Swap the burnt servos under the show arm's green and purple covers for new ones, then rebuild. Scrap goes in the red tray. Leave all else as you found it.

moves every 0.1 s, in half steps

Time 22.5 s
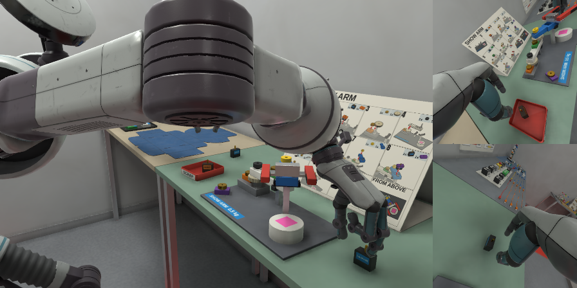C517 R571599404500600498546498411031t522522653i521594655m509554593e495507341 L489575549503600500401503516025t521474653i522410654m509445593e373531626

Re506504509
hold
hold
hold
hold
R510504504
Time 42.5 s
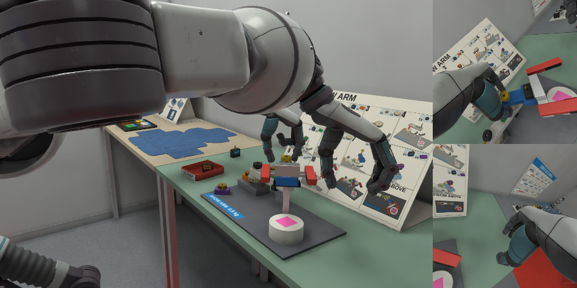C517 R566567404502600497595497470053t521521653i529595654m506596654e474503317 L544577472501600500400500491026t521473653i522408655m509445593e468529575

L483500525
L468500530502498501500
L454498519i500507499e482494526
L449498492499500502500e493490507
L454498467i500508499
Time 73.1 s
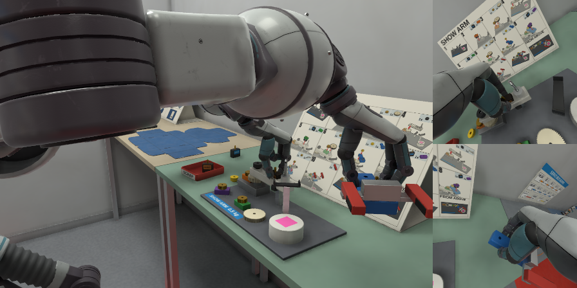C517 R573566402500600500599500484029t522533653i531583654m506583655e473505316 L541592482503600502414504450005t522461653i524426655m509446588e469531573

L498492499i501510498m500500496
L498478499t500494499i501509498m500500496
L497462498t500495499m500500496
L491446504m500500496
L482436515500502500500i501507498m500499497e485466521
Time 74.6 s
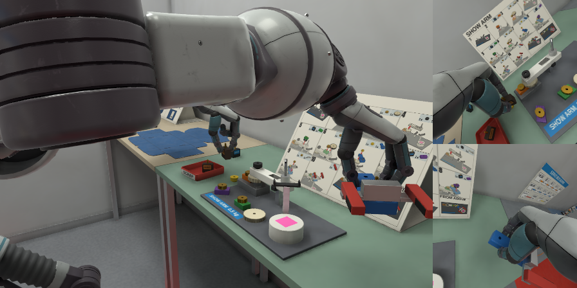C517 R573566402500600500599500484029t522533653i531583655m506583655e473505316 L504584518504600501405504470007t521463653i524427655m509445580e427527611

L423530580500512500500e365518563
L422532579499512502500m500500501e354518559
L425538576499512502500e354520547
L430546572500512500500e356522536
L448550555500510500500
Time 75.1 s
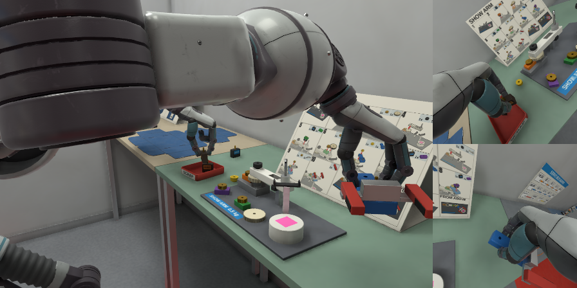C517 R573566402500600500599500484029t522533653i531583655m506583655e473505316 L487592536504600501402504479007t521463653i524427655m509445581e391533624

L469544532
L487532513499502502500
hold
hold
hold
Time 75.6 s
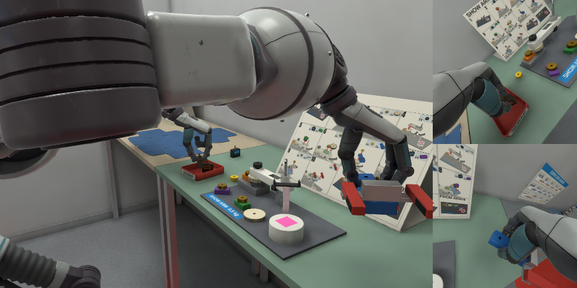C517 R573566402500600500599500484029t522533653i531583655m506583655e473505316 L483599540504600501402504482007t521463653i524427655m509445581e382535626

hold
L502508501
L502518501
L502534501
L501542503
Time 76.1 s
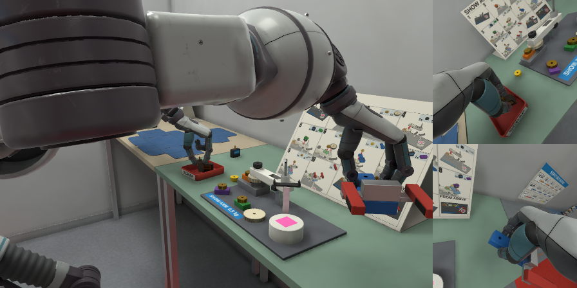C517 R573566402500600500599500484029t522533653i531583655m506583655e473505316 L483603540503600501402504482007t521463653i524427655m509445581e383537626

L501538503
L499526502
L500512500
L500504500
hold
hold
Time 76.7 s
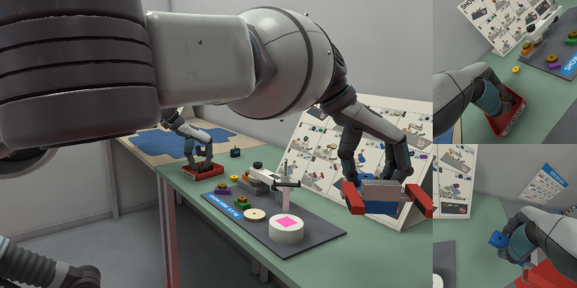C517 R573566402500600500599499484029t522533653i531583655m506583655e473505316 L483608540504600501402504482007t521463653i524427655m509445581e383539626

L500502500t500497499i500503499
Lt500501500i500501500
Li500499500
Lt500501500
Lt500501500i500499500
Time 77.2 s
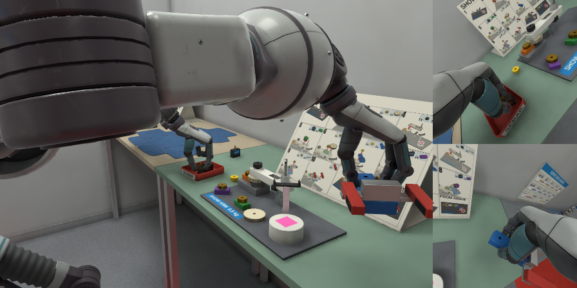C517 R573566402500600500599500484029t522533653i531583655m506583655e473505316 L483608540504600501402504482009t521464653i524425655m509445581e383539626

Lt500501500i500499500
L498486499t500505500i499495500
L500468500t500501500i499497500m500500503e500482500
L503446499500502500500t500503500i499495500m500502504
L511432502500504500500t500504500i499494499m500502505
L532430505502514501500t501503500m500501505
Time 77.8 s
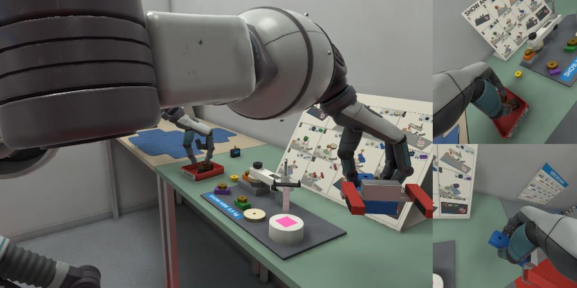C517 R573566402500600500599499484029t522533653i531583655m506583655e473505316 L484599540504600500402504483016t521468653i523419655m509447585e382535626

L558438512502524501500t501500500m500501504
L572464525500532500500i500499500m500500503
L569492540500536500500m500500503e497492501
L558508559500538500500e482494503
L548510571498540499500m499499502e476496502
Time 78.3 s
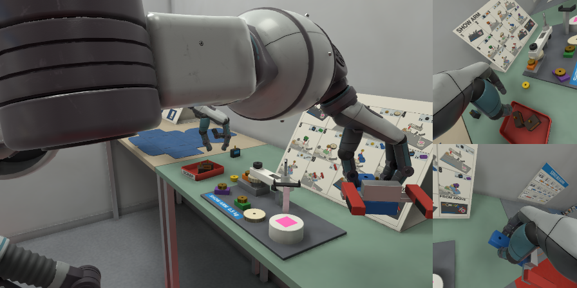C517 R573566402500600500599500484029t522533653i531583655m506583655e473505316 L498591546503600501400503507017t522469653i523415654m509447590e384532626

L540510581498538499500m499499502
L535510585499538497500
L532514590498538499500m500499501
L531512591498538499500
L531510591500538500500
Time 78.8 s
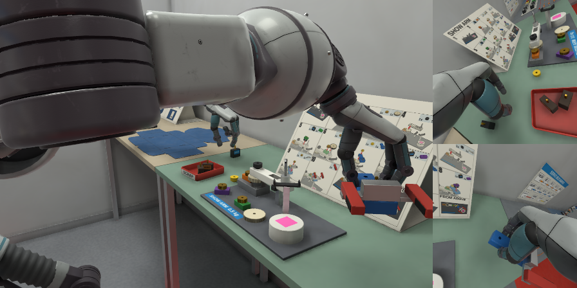C517 R573566402500600500599499484029t522533653i531583655m506583655e473505316 L508594567503600499408503540018t522469653i523415655m508446592e379533626

L529510590501538498500
L529512590500538500500e530502497
L529510590500538500500
L529512588502538501500
L525518581502534501500
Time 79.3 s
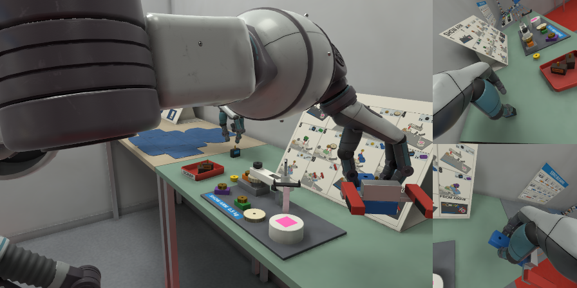C517 R573566402501600500599499484029t522533653i531583655m506583655e473506316 L515597592503600497429504571018t522469653i523415655m508446593e387535625

L519522561502526501500
L510522537502516501500
L503512514
L500504504
hold
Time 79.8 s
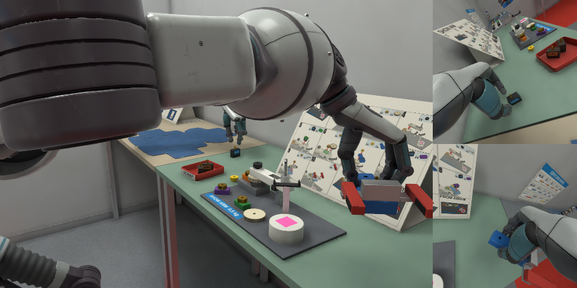C517 R573566402500600500599499484029t522533653i531583655m506583655e473505316 L518601601502600497439503579018t522469653i523415655m508446593e393537624

hold
hold
L500506493
L498514485
L497530477501500498500
